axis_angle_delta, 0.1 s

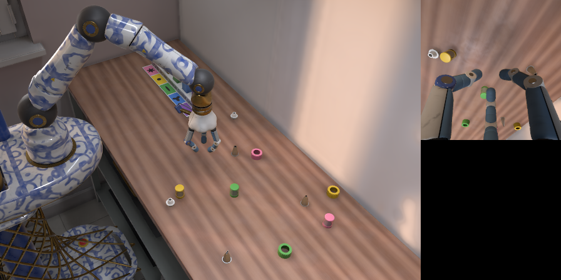R 482 -264 134, 1 -1 -100, 100 -7 1, 34, tips 0 -25 147, 22 13 147, -22 13 147. Base. Camera -38 -1131 1110, 39 62 -69, 85 -53 1

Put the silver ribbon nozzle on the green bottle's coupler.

position: -1.9 -5.3 -1.2; rotation: -0.47 -0.18 -0.86 1.3; gripper: 3.4; thumb: 0.0 0.1 0.0; index: 0.0 -0.1 0.0; middle: 0.1 -0.1 0.0
base: 0.0 0.0 0.0
